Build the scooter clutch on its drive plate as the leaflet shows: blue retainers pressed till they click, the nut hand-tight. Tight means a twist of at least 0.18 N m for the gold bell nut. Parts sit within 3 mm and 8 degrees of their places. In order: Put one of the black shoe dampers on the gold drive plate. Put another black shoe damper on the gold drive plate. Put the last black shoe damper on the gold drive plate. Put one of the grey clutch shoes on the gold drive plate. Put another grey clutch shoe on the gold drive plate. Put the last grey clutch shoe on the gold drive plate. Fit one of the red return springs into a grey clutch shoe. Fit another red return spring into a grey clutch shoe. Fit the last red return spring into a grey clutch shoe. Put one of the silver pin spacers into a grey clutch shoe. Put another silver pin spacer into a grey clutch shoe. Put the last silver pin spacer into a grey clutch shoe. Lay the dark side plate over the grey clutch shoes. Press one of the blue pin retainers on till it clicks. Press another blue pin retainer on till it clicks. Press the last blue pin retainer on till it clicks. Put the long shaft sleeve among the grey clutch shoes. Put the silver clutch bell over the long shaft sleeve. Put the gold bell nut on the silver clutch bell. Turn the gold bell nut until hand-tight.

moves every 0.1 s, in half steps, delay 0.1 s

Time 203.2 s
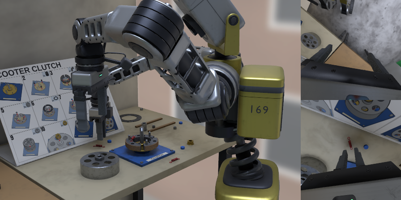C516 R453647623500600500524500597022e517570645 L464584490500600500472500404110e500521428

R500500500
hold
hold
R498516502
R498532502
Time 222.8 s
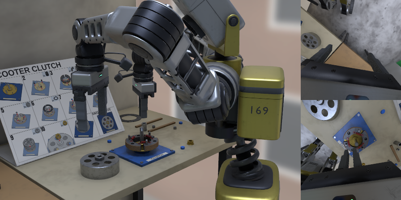C516 R494614604498600500468500595017e547557657 L464584490500600500472500404110e500522428

R544502592500472498500
R544526592502472500500
R544540588502472500500
R544546586502474498504
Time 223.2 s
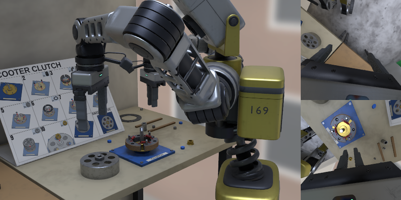C516 R504615624499600499449500586019e570566659 L464584490500600500472500404110e500522428

R542546589502474498500
R542546589502472500500
R542546587502472500500e565526478
R541546585500474500503
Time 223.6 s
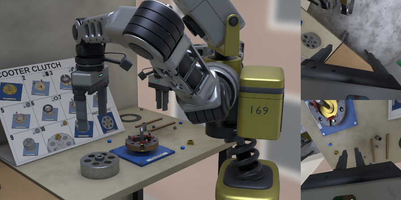C516 R513626643500600500432500574023e586572655 L464584490500600500472500404110e500522428

R541548585500474500500
R541552583502474500500
R536556575502476500500
R530558564502478500500
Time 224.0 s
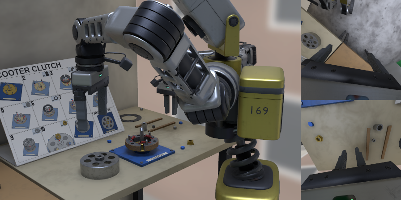C516 R522637662500600500419500559026e594573652 L464584490500600500472500404110e500522428

R520552539502486500500
R508540515500496500503
R501520504
hold
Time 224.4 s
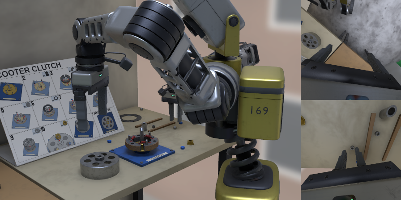C516 R526647669500600500415500552029e593573652 L464584490500600500472500404110e500522428

R500500500
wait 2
R496516501502498500500
R494532501e488506504
R494534501e487504506
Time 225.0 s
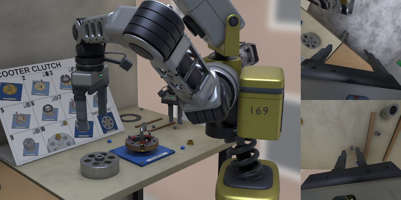C516 R526649669500600500415500552029e592573652 L464584490500600500472500404110e500522428

R496524501500500502500
R502512498
hold
R500500500
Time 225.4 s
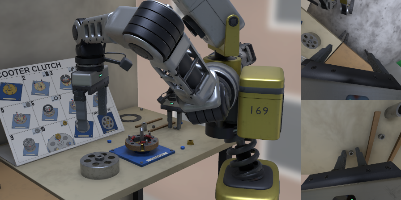C516 R525654669500600501414500552029e591573653 L464584490500600500472500404110e500522428

R500500500500500500471
hold
hold
hold
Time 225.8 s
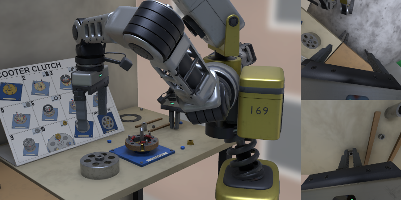C516 R525654669500600501414499552013e591573653 L464584490500600500472500404110e500522428

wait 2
R497480494500498500500
R494460485500494500500
R484450460500486500500
R474450435500476500500
